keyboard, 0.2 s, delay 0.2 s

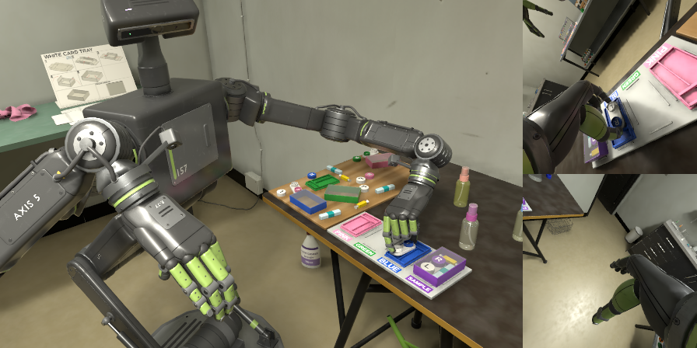R -119 371 429, 0 100 0, 85 0 -53, 96, tips 15 -12 123, 21 106 124, 4 106 125, -13 107 122, -28 104 102. L 278 584 774, 6 97 -23, 84 7 54, 37, tips 15 -10 125, 15 -81 126, 6 -44 67, -10 -41 59, -22 -41 54. Base. Camera 620, -4 44 90, 100 8 0

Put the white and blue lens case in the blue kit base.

L> f2 s1 i5 j1 x15 thumb -1 3 0 index 0 -3 0
